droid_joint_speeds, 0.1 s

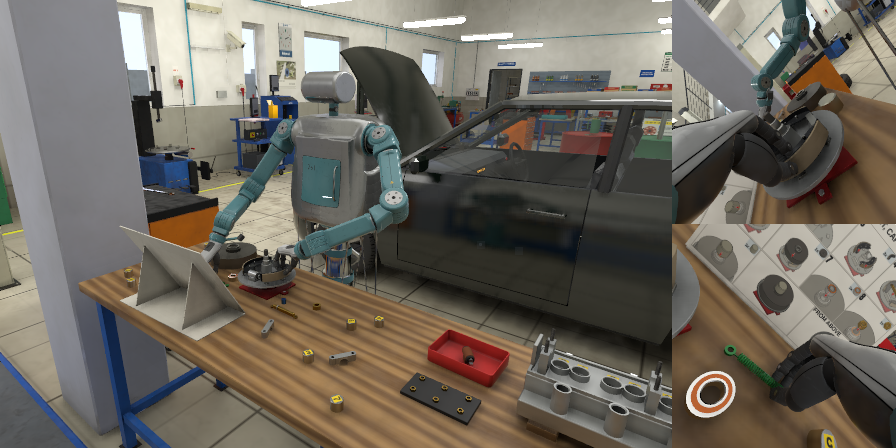R joints 29 24 -42 74 16 -50 34, 528 -205 15, -1 0 -100, 100 7 -1, 7, tips 15 35 124, 24 57 125, 6 57 125. L joints 46 38 -72 79 119 -43 -82, 426 88 91, 0 -36 -93, -8 93 -35, 1, tips 15 -37 124, 23 -52 126, 7 -54 125. Torso joints 420. Base. Camera 1394 1086 715, -75 -59 -31, -62 78 1

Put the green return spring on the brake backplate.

[0.00, 0.00, 0.00, 0.00, 0.00, 0.00, 0.00, 1.00, 0.000, 0.000, 0.000, 0.000, 0.000, 0.000, 0.000, 0.000, 0.000, -0.03, -0.03, 0.02, -0.07, 0.01, -0.01, -0.06, 1.00, 0.000, 0.000, 0.000, 0.000, 0.000, 0.000, 0.000, 0.000, 0.000, 0.000, 0.000, 0.000, 0.00]
